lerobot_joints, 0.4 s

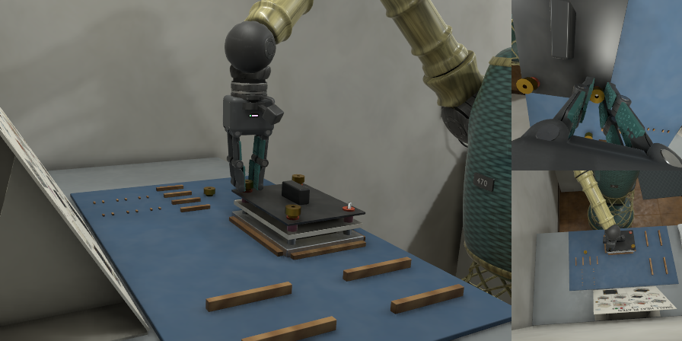R joints 143 4 33 96 -27 -56 -52, 732 20 89, -1 0 -100, 100 6 -1, 21. Torso joints 420. Base. Camera 991 931 342, -28 -93 -24, -96 28 3
{"j1.pos": 142.8, "j2.pos": 4.1, "j3.pos": 32.7, "j4.pos": 96.2, "j5.pos": -26.7, "j6.pos": -56.2, "j7.pos": -52.3, "grip.pos": 19, "t1.pos": 420.0, "forward.pos": 0.0, "left.pos": 0.0, "turn_left.pos": 0.0}

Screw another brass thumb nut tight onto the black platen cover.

{"j1.pos": 146.7, "j2.pos": -3.4, "j3.pos": 24.3, "j4.pos": 96.1, "j5.pos": -13.1, "j6.pos": -53.2, "j7.pos": -18.7, "grip.pos": 11, "t1.pos": 420.0, "forward.pos": 0.0, "left.pos": 0.0, "turn_left.pos": 0.0}
